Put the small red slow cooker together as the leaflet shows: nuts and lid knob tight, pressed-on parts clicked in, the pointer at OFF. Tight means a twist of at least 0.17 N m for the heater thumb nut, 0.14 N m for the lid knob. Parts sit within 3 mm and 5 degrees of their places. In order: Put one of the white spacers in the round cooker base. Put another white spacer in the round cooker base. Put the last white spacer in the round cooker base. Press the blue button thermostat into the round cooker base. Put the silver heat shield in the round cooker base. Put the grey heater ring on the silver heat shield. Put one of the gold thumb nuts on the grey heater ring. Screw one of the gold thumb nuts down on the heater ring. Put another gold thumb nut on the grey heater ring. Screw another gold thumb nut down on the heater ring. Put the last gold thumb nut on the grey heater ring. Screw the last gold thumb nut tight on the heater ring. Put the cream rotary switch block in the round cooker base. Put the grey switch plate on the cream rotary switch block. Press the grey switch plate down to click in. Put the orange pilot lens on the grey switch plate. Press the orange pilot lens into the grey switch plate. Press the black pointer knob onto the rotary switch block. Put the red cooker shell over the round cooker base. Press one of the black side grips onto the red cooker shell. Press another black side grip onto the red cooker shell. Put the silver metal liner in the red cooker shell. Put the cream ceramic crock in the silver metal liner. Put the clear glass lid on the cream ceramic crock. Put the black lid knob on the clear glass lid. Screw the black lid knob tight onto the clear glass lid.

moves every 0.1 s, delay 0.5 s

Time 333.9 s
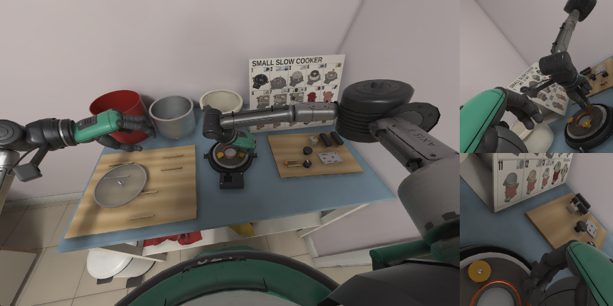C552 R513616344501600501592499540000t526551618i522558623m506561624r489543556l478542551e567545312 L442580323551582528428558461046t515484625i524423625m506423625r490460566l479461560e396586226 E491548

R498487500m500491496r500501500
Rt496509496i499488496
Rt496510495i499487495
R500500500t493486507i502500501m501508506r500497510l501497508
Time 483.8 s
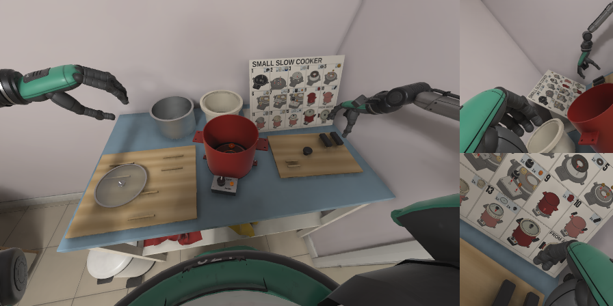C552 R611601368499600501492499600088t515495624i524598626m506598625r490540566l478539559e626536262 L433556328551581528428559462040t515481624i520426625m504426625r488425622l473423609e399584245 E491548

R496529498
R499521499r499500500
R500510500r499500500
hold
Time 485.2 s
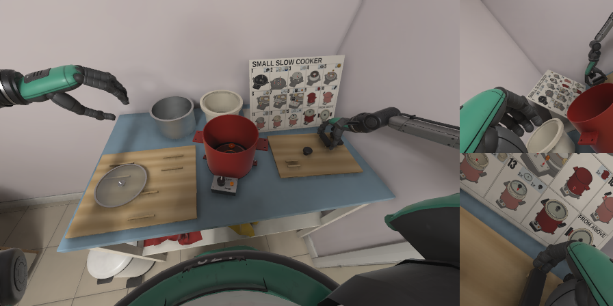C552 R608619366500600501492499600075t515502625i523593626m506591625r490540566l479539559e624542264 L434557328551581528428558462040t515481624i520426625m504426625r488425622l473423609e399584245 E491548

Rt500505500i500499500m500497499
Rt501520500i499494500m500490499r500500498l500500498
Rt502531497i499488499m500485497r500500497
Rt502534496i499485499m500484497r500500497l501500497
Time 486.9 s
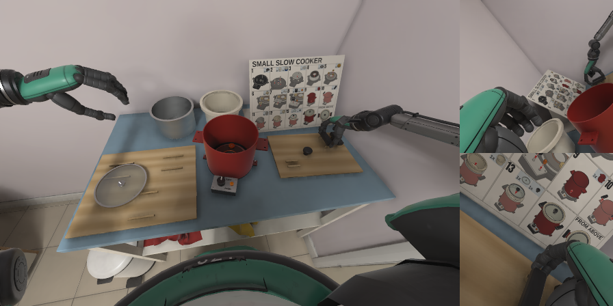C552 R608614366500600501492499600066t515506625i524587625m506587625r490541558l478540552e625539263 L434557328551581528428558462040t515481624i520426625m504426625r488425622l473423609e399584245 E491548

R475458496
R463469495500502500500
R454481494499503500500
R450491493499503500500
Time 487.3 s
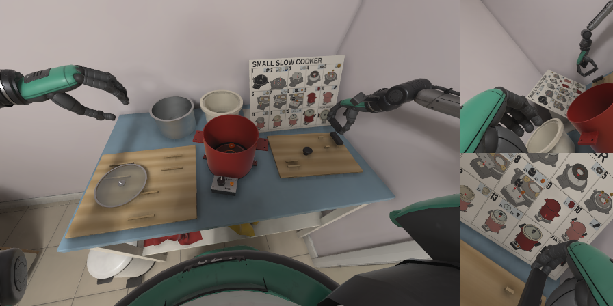C552 R607592367499600501492499600066t515506625i524587625m506587625r490542556l478541551e626534260 L434557328551581528428559462040t515481624i520426625m504426625r488425622l473423609e399584245 E491548

R448496493500503500500
R448499492500503500500
R448499492e490513523
R448499492500502500500
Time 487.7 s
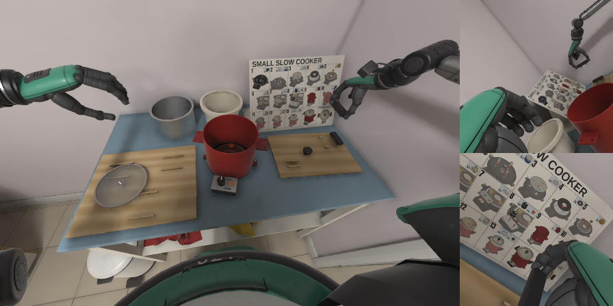C552 R594577365499600501495498600066t515506625i524587625m506587625r490543556l478542551e626534261 L434557328551581528428558462040t515481624i520426625m504426625r488425622l473423609e399584245 E491548

R448499492500503500500
R448499492500503501500
R449499492500503501500
R449499492500503500500
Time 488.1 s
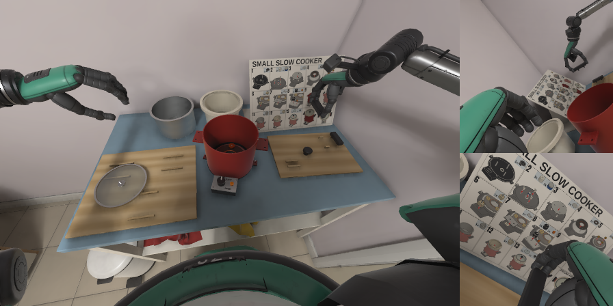C552 R572575361500600501499499600066t515506625i524587625m506587625r490543556l478542551e622539270 L434557328551581528428558462040t515481624i520426625m504426625r488425622l473423609e399584245 E491548

R448500492
R448499492500502500500e463509533
R448499492500503500500e461506531
R448499492500503500500
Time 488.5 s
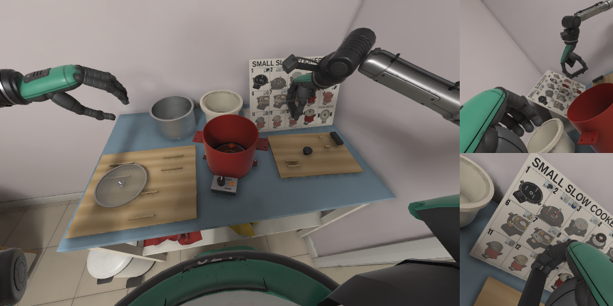C552 R549575358499600501504499600066t515506625i524587625m506587625r490543556l478542551e614546283 L434556328551581528428558462040t515481624i520426625m504426625r488425622l473423609e399584245 E491548

R448500491500503500500
R449500491500503500500
R449499492500503501500
R448499492e452499516
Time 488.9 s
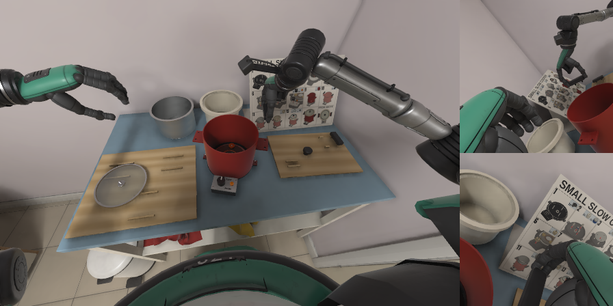C552 R527575355499600501508499600066t515506625i524587625m506587625r490543556l478542551e598551297 L434557328551581528428558462040t515481624i520426625m504426625r488425622l473423609e399584245 E491548

R448499492500502500500e451496513
R449500492500503500500e450496509
R456510493500503500500e458501504
R467526494e472509499
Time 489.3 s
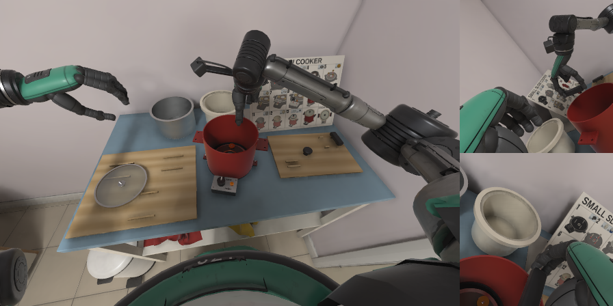C552 R505575351499600501512499599066t515506625i524587625m506587625r490543556l478542551e578554307 L434557328551581528428558462040t515481624i520426625m504426625r488425622l473423609e399584245 E491548

R480531496e485513496
R490526498e494511496
R496517499
hold
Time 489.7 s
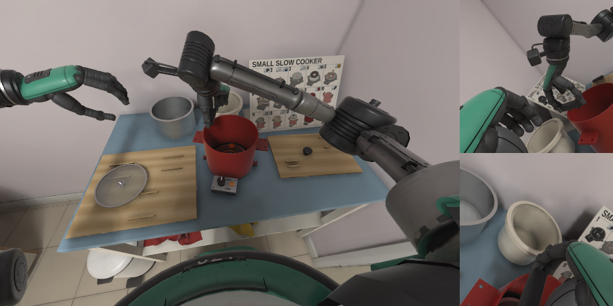C552 R482576348499600500516500599066t515506625i524587625m506587625r490543556l478542551e557553311 L434557328551581528428558462040t515481624i520426625m504426625r488425622l473423609e399584245 E491548

hold
R500499500
hold
R500501501
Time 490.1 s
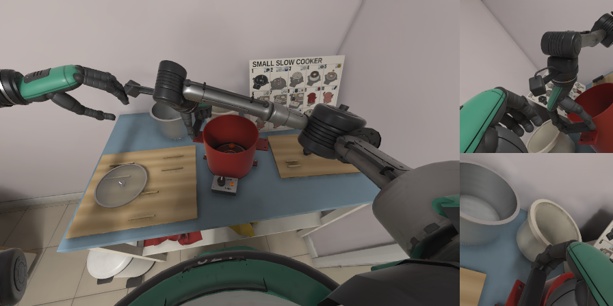C552 R474587347500600500517500599066t515506625i524587625m506587625r490543556l478542551e553557309 L434557328551581528428558462040t515481624i520426625m504426625r488425622l473423609e399584245 E491548

R499504502501500500500
R499505502
hold
hold
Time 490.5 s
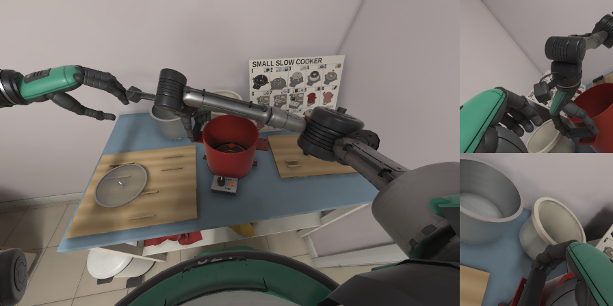C552 R474588347500600500517500599066t515506625i524587625m506587625r490543556l478542551e553557309 L434557328551581528428559462040t515481624i520426625m504426625r488425622l473423609e399584245 E491548

hold
R501501500
R501503500500499501500
R500505500
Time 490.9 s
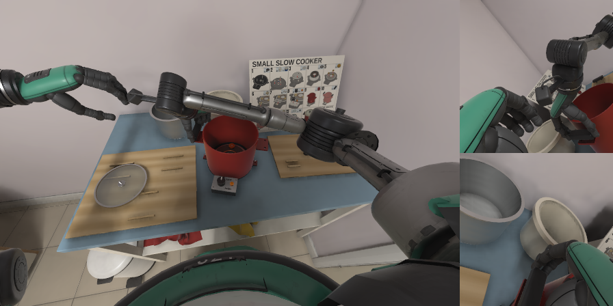C552 R474590348500600501517499599066t515506625i524587625m506587625r490543556l478542551e553558309 L434557328551581528428559462040t515481624i520426625m504426625r488425622l473423609e399584245 E491548

R500505500
R500506500
R500505500
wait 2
R500502500
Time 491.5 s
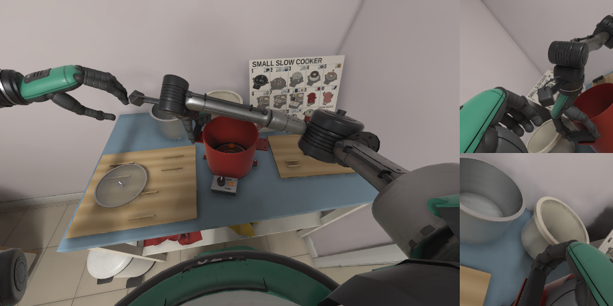C552 R474592348499600501516499599066t515506625i524586625m506587625r490543556l478542551e554559309 L434557328551581528428559462040t515481624i520426625m504426625r488425622l473423609e399584245 E491548

R500504500
R500505500
R501507500
R501509500
R500511500
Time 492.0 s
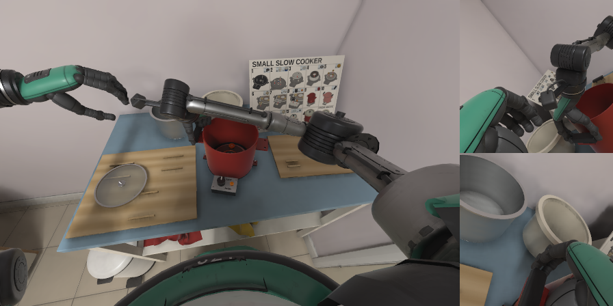C552 R474593348499600501516499599066t515506624i524586625m506587625r490543556l478542551e554560309 L434557328551581528428559462040t515481624i520426625m504426625r488425622l473423609e399584245 E491548

R500512500t501533495m501483498
R501511500t502534495i499484499m500483497
hold
hold
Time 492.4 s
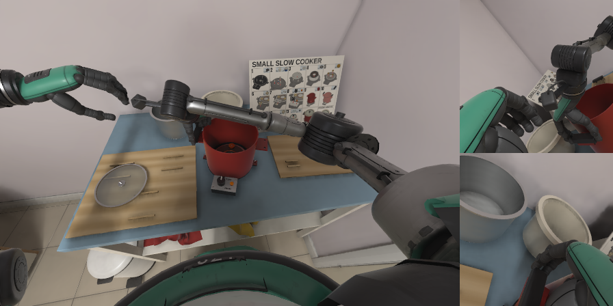C551 R474593348498600502516498599066t515506624i524586625m506587625r490543556l478542551e554560309 L434557328551581528428559462040t515481624i520426625m504426625r488425622l473423609e399584246 E491548

R501509500t501519499i499491500m500491499
R501507500t500502500i500499500m500499500
R501506500t500499500i500501500m500501500
R501504500t500499500i500502500m500501500
R500502499t500499500i500502500m500502500
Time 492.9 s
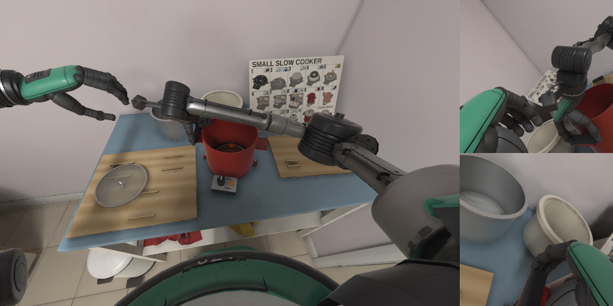C551 R474594348498600502516499599066t515506624i524586625m506587625r490543556l478542551e554560309 L434557328551581528428559462040t515481624i520426625m504426625r488425622l473423609e399584246 E491548

R500498499t500499500i500503500m500503500
R500488500t500493500i500507500m500507500r500500503l500499501
R502476501t500492500i500509500m500509500r500499505l501497503
R512469502r500498507l501498506e509485505
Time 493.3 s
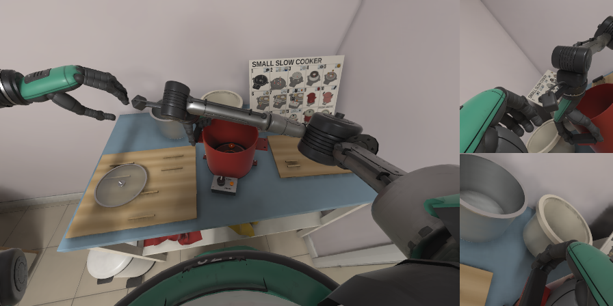C551 R474594348499600502516499599070t515503624i524588625m506588625r490543555l478542551e554560309 L434557328551581528428559462040t515481624i520426625m504426625r488425622l473423609e399584245 E491548

R524470503500499500500t500498500r500499504l501499504
R538480506500498500500l500500502
R548493508500498500500t500501500r499500502l500500502
R552499509500497500500
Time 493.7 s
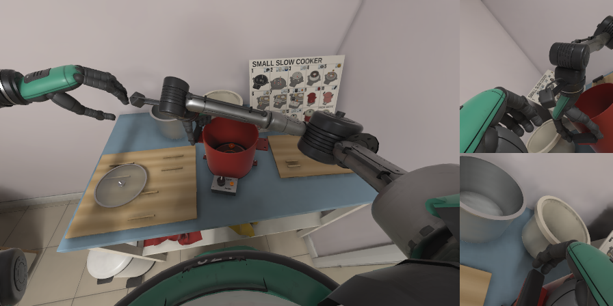C552 R474589348499600501516499599084t515496624i524595626m506595625r490543558l478541552e554558309 L434557328551581528428558462040t515481624i520426625m504426625r488425622l473423609e399584245 E491548

R552500509r500500502e549497488
R551499508499498499500l500500502
R551499508499497499500r500499501
R551499508500497500500r500499501
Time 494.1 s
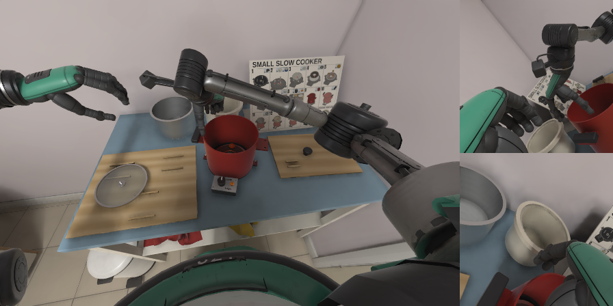C551 R489580350498600502514499599089t515495624i524598625m506598625r490542563l478540556e568556309 L434557328551581528428559462040t515481624i520426625m504426625r488425622l473423609e399584245 E491548

R552499508500498500500
R552499509500498499500r500499501
R551500509500497500500e538486471
R551500508500497500500
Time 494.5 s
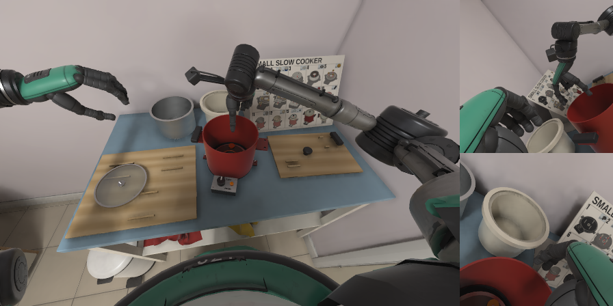C552 R512580354499600501510499600088t515495624i524598625m506598625r490541565l478540559e588554302 L434557328551581528428559462040t515481624i520426625m504426625r488425622l473423609e399584245 E491548

R552499508500497500500
R551499508499498500500
R551499509500498500500
R551500509500498500500
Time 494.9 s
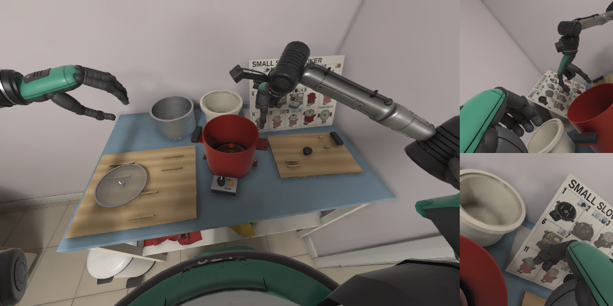C552 R534580357499600502506499600088t515495624i524598625m506598625r490540566l478540559e606550290 L434557328551581528428559462040t515481624i520426625m504426625r488425622l473423609e399584245 E491548

R552500508500497499500
R552499508500497499500
R551499508500498500500
R551499508500498500500
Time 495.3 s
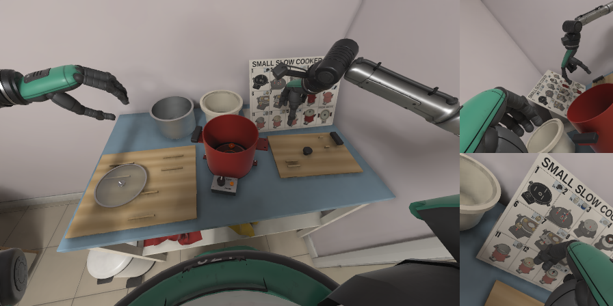C552 R556579361499600501502499600088t515495624i524598625m506598625r490540566l478540559e618544277 L434556328551581528428559462040t515481624i520426625m504426625r488425622l473423609e399584245 E491548

R552500508500497500500
R552500509500497500500
R551499509500498500500
R551500508500498500500
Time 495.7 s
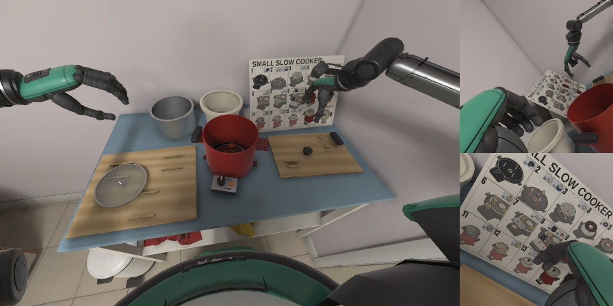C552 R579579364499600501498499600088t515495624i524598625m506598625r490540566l478540559e624538267 L434556328551581528428559462040t515481624i520426625m504426625r488425622l473423609e399584245 E491548

R550503508500498500500
R544514507500498500500
R536528506500498499500
R524539503
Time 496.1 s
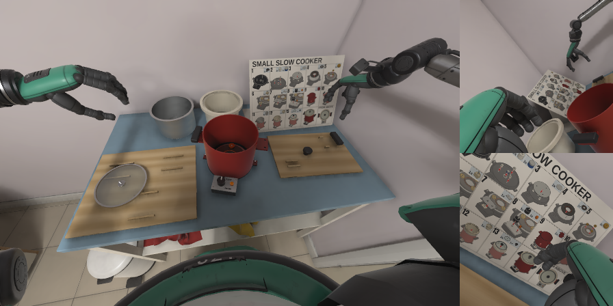C552 R601579368499600501494499600088t515495624i524598625m506598625r490540566l478540559e626534262 L434556328551581528428559462040t515481624i520426625m504426625r488425622l473423609e399584245 E491548

R512543501
R505535500
R502524500
R501511500
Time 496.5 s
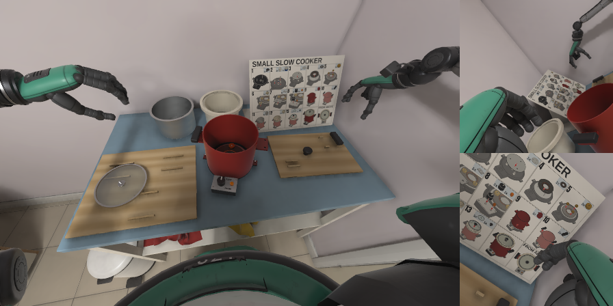C552 R620585371499600501491499600088t515495624i524598625m506598625r490540566l478540559e625536263 L434556328551581528428559462040t515481624i520426625m504426625r488425622l473423609e399584245 E491548

R500504499
hold
hold
R496510497500500501500t500502500i500498500m500498500
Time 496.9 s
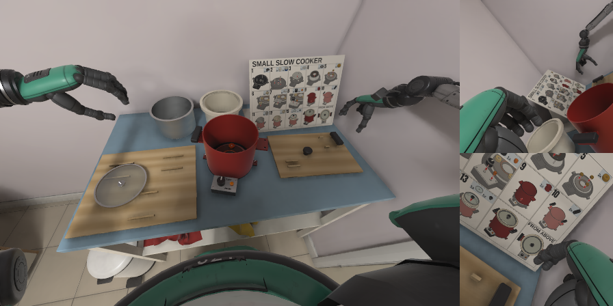C552 R624600371499600501490499600088t515495624i524598625m506598625r490540566l478540559e624539264 L434557328551581528428558462040t515481624i520426625m504426625r488425622l473423609e399584245 E491548

R492522494
R491531493
R493533495500501500500
R496530497
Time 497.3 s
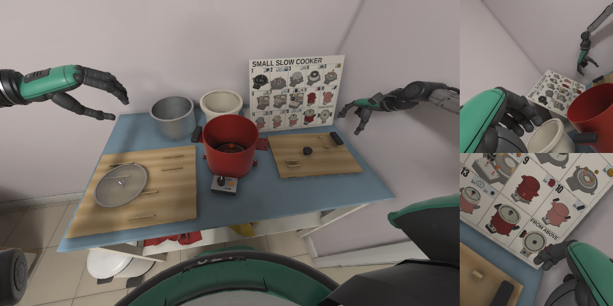C552 R624601371500600501490499600088t515495624i524598625m506598625r490540566l478540559e624539264 L434557328551581528428558462040t515481624i520426625m504426625r488425622l473423609e399584245 E491548

R499522498
R500511500e499500503
hold
hold
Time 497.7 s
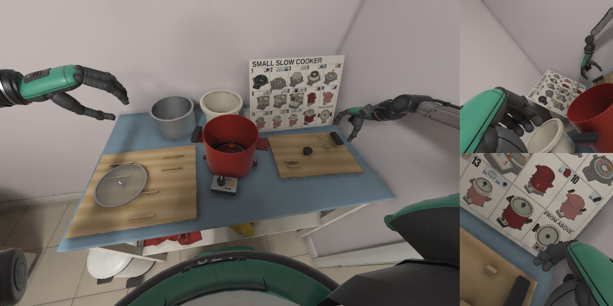C552 R621613369499600501491499600084t515497624i524596625m506597625r490540566l478540559e624541264 L434557328551581528428558462040t515481624i520426625m504426625r488425622l473423609e399584245 E491548

hold
Rt500505500i500497500m500497500
Rt500507500i500495500m500494500
Rt500507500i500495500
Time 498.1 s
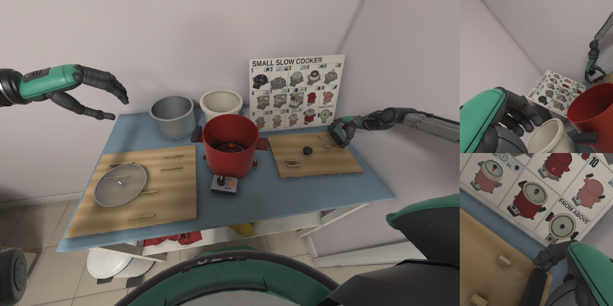C552 R621618369499600501491499600084t515497624i524596625m506597625r490540566l478540559e624542266 L434556328551581528428558462040t515481624i520426625m504426625r488425622l473423609e399584245 E491548

Rt500506500i500495500m500495500
Rt500502500i500495500m500495500
Ri500495500m500495500
Rt500503500i500499500m500499500
Rt501516500i500495500m500496500r500500498l501500499
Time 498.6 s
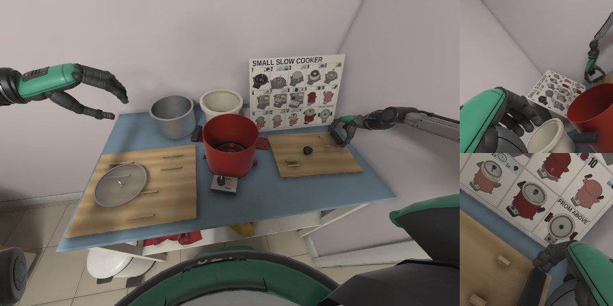C552 R621618369499600501491499600075t515503624i524593625m506592625r490540566l478540559e624542266 L434556328551581528428558462040t515481624i520426625m504426625r488425622l473423609e399584245 E491548

Rt501529498i499490500m500490499r500500497l501500497
Rt502535495i499484500m500484498r500500497
Rr500500497l501500498
Rt502534494i499482499m499483497r500500497l501500498
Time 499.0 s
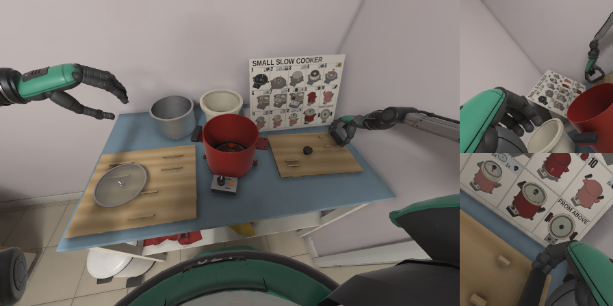C552 R621618369499600501491499600070t515503624i524588625m506588625r490540566l478540559e624542266 L434556328551581528428558462040t515481624i520426625m504426625r488425622l473423609e399584245 E491548

Rr500500497l500500498
Rr500500497l500500498
hold
R500498500r500501497l500501498
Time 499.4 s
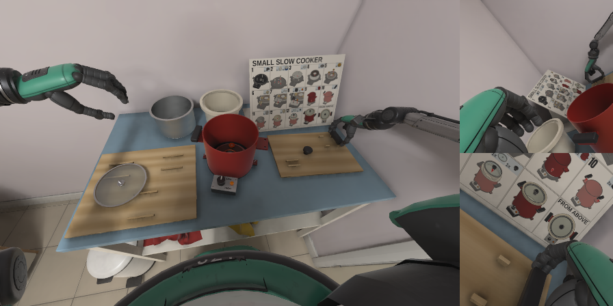C552 R621618369499600501491499600066t515507624i524588626m507589625r490540563l479540557e624542266 L434556328551581528428559462040t515481624i520426625m504426625r488425622l473423609e399584245 E491548

R500488500
R500476500
R500464500r500501499l500501498
R499456500
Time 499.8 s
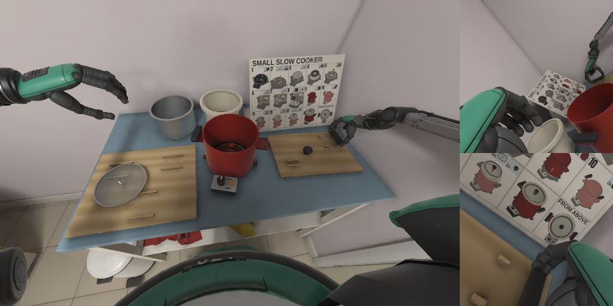C552 R621618369499600501491499600066t515507624i524588626m506588625r490540559l479540554e624542266 L434556328551581528428559462040t515481624i520426625m504426625r488425622l473423609e399584245 E491548

R493452498
R486455495500501500500r499501499
R473467490500502500500
R461480486500503500500
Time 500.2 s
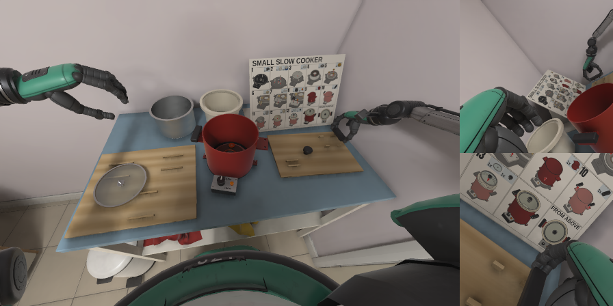C552 R621609369499600501491499600066t515507624i524588626m506588625r490541557l478541552e625539263 L434556328551581528428558462040t515481624i520426625m504426625r488425622l473423609e399584245 E491548

R454490484500504500500
R453496484499504500500
R453499484499504500500
R453499483500504501500
